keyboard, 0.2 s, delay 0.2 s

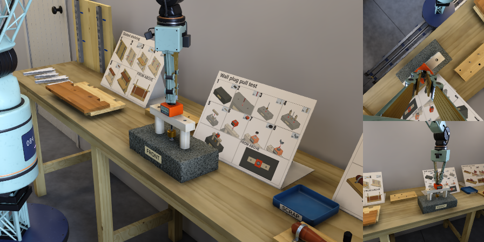R -30 526 1452, 0 100 0, 21 0 98, 16. Base. Camera 766, 0 39 92, 100 -1 0

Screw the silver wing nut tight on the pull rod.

> z37
